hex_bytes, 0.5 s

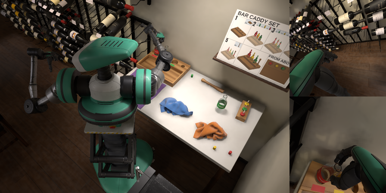R 99 1015 1426, 4 100 6, 76 -6 64, 36, tips 15 21 124, 23 72 125, 6 73 125, -10 40 64, -21 39 59. L -659 966 1109, 0 100 0, -3 0 -100, 96, tips 15 12 123, 21 -106 124, 4 -106 125, -13 -107 122, -28 -104 102. Base. Camera 1169, -1 77 64, 100 1 0

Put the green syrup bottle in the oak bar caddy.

8018016C5800800800A0380080080080080080080080080080180080D800800800800800800800800800000800800800800800800800800800800800800800800800800800800
